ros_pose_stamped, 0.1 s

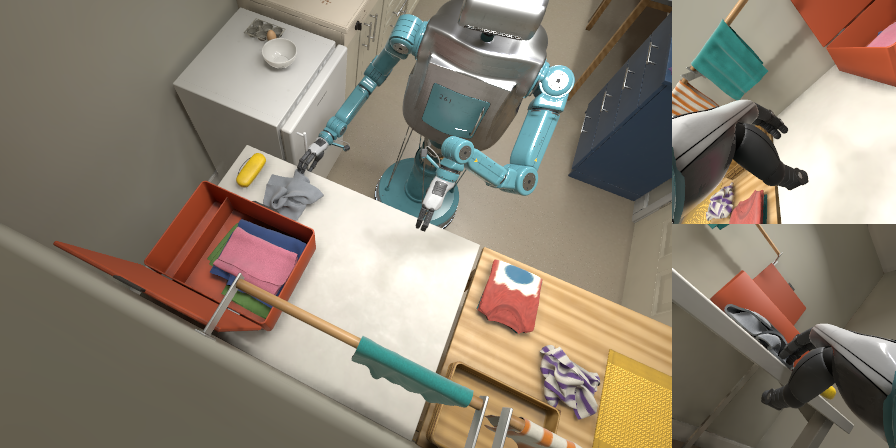R 440 -441 -12, 75 -16 -64, 63 -13 77, 56, tips 15 11 125, 21 82 125, 4 83 125. L 565 48 242, 21 1 -98, -98 -6 -21, 66, tips 15 -6 124, 21 -87 126, 4 -87 125. Base. Camera 1135 9 1278, -38 -17 -91, -44 90 2
right_pose: {position: {x: 0.4405, y: -0.4411, z: -0.0124}, orientation: {x: 0.702, y: 0.571, z: 0.268, w: 0.329}}
right_gripper: {position: 0.0563}
right_thumb: {thumb_x: 0.0154, thumb_y: 0.0112, thumb_z: 0.1247}
right_index: {index_x: 0.0209, index_y: 0.0822, index_z: 0.1251}
right_middle: {middle_x: 0.0043, middle_y: 0.0828, middle_z: 0.1252}
left_pose: {position: {x: 0.5652, y: 0.0477, z: 0.2423}, orientation: {x: -0.723, y: 0.683, z: -0.071, w: 0.076}}
left_gripper: {position: 0.0656}
left_thumb: {thumb_x: 0.0151, thumb_y: -0.0063, thumb_z: 0.1244}
left_index: {index_x: 0.0211, index_y: -0.0867, index_z: 0.1256}
left_middle: {middle_x: 0.0043, middle_y: -0.0872, middle_z: 0.1251}
base: {forward: 0.0000, left: 0.0000, turn_left: 0.000}

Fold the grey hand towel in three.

right_pose: {position: {x: 0.4335, y: -0.4392, z: -0.0152}, orientation: {x: 0.687, y: 0.558, z: 0.295, w: 0.359}}
right_gripper: {position: 0.0555}
right_thumb: {thumb_x: 0.0156, thumb_y: 0.0111, thumb_z: 0.1247}
right_index: {index_x: 0.0208, index_y: 0.0819, index_z: 0.1251}
right_middle: {middle_x: 0.0043, middle_y: 0.0821, middle_z: 0.1251}
left_pose: {position: {x: 0.5649, y: 0.0478, z: 0.2421}, orientation: {x: -0.723, y: 0.683, z: -0.071, w: 0.076}}
left_gripper: {position: 0.0657}
left_thumb: {thumb_x: 0.0152, thumb_y: -0.0064, thumb_z: 0.1244}
left_middle: {middle_x: 0.0042, middle_y: -0.0871, middle_z: 0.1252}
base: {forward: 0.0000, left: 0.0001, turn_left: 0.000}
